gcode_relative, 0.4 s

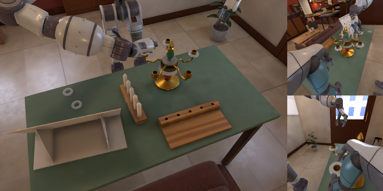R 430 -5 194, -54 17 -83, 7 99 15, 29, tips 24 25 137, 25 92 139, 9 56 79. L 388 447 262, -22 -26 -94, -78 63 0, 40, tips 22 -16 146, 22 -99 147, 8 -54 93. Base. Camera 1267 -291 941, -58 20 -79, 32 95 0

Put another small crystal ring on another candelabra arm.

T1 G91 G1 X0.1 Y0.9 Z-10.1 A-0.2 B0.1 C0.0 S14.4
T2 G91 G1 X0.0 Y0.0 Z0.0 A0.0 B0.0 C0.0 S40.3
